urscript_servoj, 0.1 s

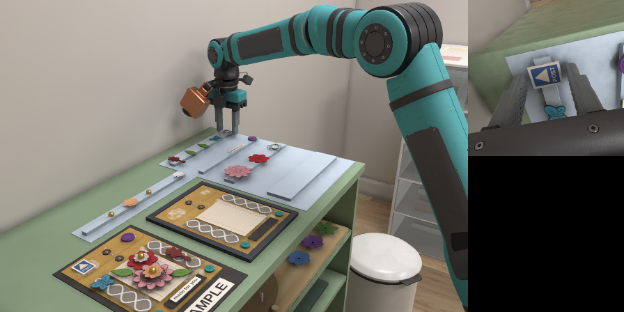R joints 31 29 77 0 74 -111, 801 -452 13, 0 1 -100, -98 19 0, 45. Camera 290 671 494, 36 -83 -42, -92 -39 -2
servoj([0.5498, 0.4992, 1.3517, 0.0066, 1.2860, -1.9293])
rq_move(151)

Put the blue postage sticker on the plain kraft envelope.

servoj([0.5505, 0.5001, 1.3498, 0.0070, 1.2883, -1.9301])
rq_move(186)
